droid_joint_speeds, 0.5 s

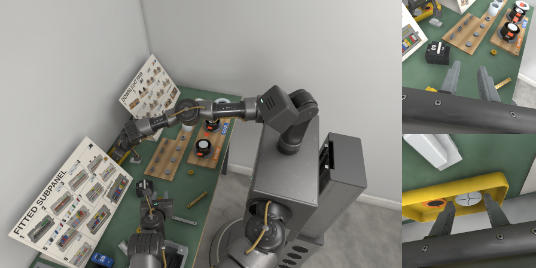R joints 89 -10 -122 31 -49 -2 -34, 797 -67 16, 58 -5 -82, 9 100 0, 50. L joints 82 63 -83 135 -35 -5 -90, 450 146 160, 30 -78 -54, -93 -36 0, 30. Torso joints 708. Base. Camera 148 536 1024, 21 -63 -75, -95 -30 -2

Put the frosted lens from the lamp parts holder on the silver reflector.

[0.06, 0.01, 0.03, 0.05, -0.06, 0.00, 0.02, 0.54, 0.00, 0.00, 0.00, 0.00, 0.00, 0.00, 0.00, 0.73, 0.000, 0.000, 0.000, 0.000]
